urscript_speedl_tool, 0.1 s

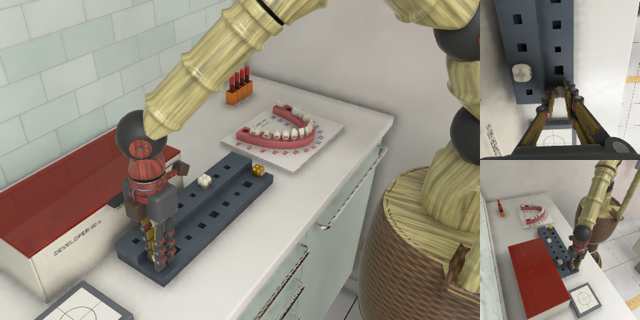R -159 657 604, -1 100 0, 82 1 -58, 20. Camera 710, 0 58 82, 100 0 0

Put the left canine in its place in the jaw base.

speedl(in_tool([0.008, -0.003, -0.119, 0.00, 0.00, 0.00]), a=5)
rq_move(255)
